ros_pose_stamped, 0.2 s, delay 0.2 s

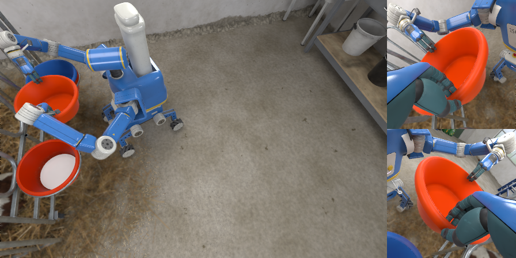R 454 -153 726, 0 0 -100, 0 100 0, 14, tips 16 36 123, 22 65 125, 5 65 124. L 453 153 726, 0 0 -100, 0 100 0, 14, tips 15 -36 124, 20 -65 125, 4 -66 125. Base. Camera 159 962 1640, -29 -36 -89, -84 54 5
right_pose: {position: {x: 0.4538, y: -0.1531, z: 0.7256}, orientation: {x: 0.000, y: 1.000, z: 0.002, w: 0.001}}
right_gripper: {position: 0.0141}
right_thumb: {thumb_x: 0.0161, thumb_y: 0.0360, thumb_z: 0.1234}
right_index: {index_x: 0.0219, index_y: 0.0649, index_z: 0.1249}
right_middle: {middle_x: 0.0047, middle_y: 0.0654, middle_z: 0.1241}
left_pose: {position: {x: 0.4532, y: 0.1534, z: 0.7262}, orientation: {x: 0.001, y: -1.000, z: 0.000, w: 0.000}}
left_gripper: {position: 0.0141}
left_thumb: {thumb_x: 0.0147, thumb_y: -0.0364, thumb_z: 0.1236}
left_index: {index_x: 0.0201, index_y: -0.0651, index_z: 0.1245}
left_middle: {middle_x: 0.0043, middle_y: -0.0658, middle_z: 0.1247}
base: {forward: 0.0000, left: 0.0000, turn_left: 0.000}

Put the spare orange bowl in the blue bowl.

right_pose: {position: {x: 0.4532, y: -0.1528, z: 0.7264}, orientation: {x: -0.001, y: 1.000, z: -0.001, w: 0.000}}
right_gripper: {position: 0.0000}
right_thumb: {thumb_x: 0.0186, thumb_y: 0.0609, thumb_z: 0.1120}
right_index: {index_x: 0.0206, index_y: 0.0474, index_z: 0.1188}
right_middle: {middle_x: 0.0048, middle_y: 0.0580, middle_z: 0.1214}
left_pose: {position: {x: 0.4527, y: 0.1539, z: 0.7268}, orientation: {x: 0.001, y: -1.000, z: 0.000, w: 0.001}}
left_gripper: {position: 0.0000}
left_thumb: {thumb_x: 0.0169, thumb_y: -0.0624, thumb_z: 0.1117}
left_index: {index_x: 0.0199, index_y: -0.0490, index_z: 0.1189}
left_middle: {middle_x: 0.0041, middle_y: -0.0564, middle_z: 0.1211}
base: {forward: -0.0450, left: -0.0640, turn_left: -0.166}
